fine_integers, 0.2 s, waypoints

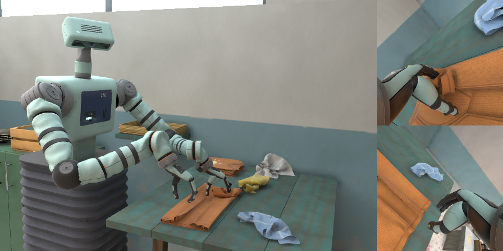R 534 -118 903, 0 0 -100, 100 0 0, 36, tips 13 15 104, 18 64 105, 3 63 105. L 553 175 826, 0 0 -100, -82 -58 0, 75, tips 13 4 104, 18 -83 105, 3 -83 105. Base. Camera 985 -1119 1324, -40 90 -16, 91 41 3
53380,-11780,90314,22180,22199,46,3560,1269,1519,10402,1770,6361,10492,329,6317,10498,55269,17517,82612,-27855,14445,-29,7474,1260,425,10439,1821,-8336,10542,319,-8282,10512,0,0,0

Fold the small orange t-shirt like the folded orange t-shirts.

53420,-11780,90261,22178,22199,41,3640,1256,1526,10401,1807,6414,10474,330,6403,10501,55241,17526,82395,-27909,14531,-51,6667,1260,-75,10439,1821,-7836,10542,319,-7786,10511,6,39,2
